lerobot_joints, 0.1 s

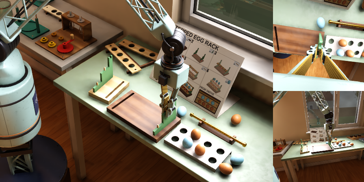R joints 27 39 102 -5 40 -60, 709 -360 111, -4 -4 -100, 61 -79 1, 9. Torso joints 56. Base. Camera 321 -1685 1390, 14 75 -65, 98 -18 1
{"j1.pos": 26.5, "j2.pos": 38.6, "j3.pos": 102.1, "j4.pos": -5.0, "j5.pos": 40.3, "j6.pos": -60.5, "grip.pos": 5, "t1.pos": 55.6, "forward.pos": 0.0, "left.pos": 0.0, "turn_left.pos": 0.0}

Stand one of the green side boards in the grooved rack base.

{"j1.pos": 25.6, "j2.pos": 38.8, "j3.pos": 101.6, "j4.pos": -7.5, "j5.pos": 41.2, "j6.pos": -58.2, "grip.pos": 0, "t1.pos": 55.5, "forward.pos": -0.1, "left.pos": -0.1, "turn_left.pos": 0.0}
